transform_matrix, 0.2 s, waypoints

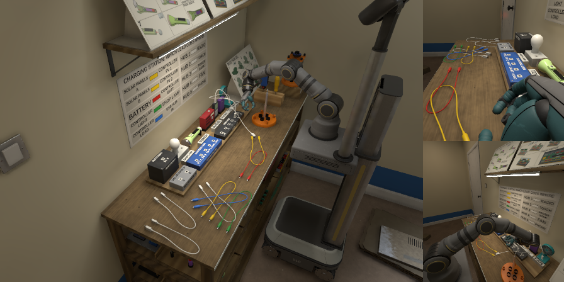R 464 3 142, -63 29 -72, 42 91 0, 14, tips 14 21 91, 14 58 91, 5 37 62. Base. Camera -5 1389 1002, 37 -71 -60, -89 -46 0
matrix: -0.654 0.421 -0.629 0.464 0.306 0.907 0.289 0.003 0.692 -0.003 -0.722 0.142; gripper: 0.014; thumb: 0.014 0.021 0.091; index: 0.014 0.058 0.091; middle: 0.005 0.037 0.062
base: 0.000 0.000 0.000

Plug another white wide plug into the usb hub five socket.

matrix: -0.633 0.299 -0.714 0.465 0.200 0.954 0.222 0.022 0.748 -0.002 -0.664 0.099; index: 0.014 0.057 0.092; middle: 0.005 0.036 0.062
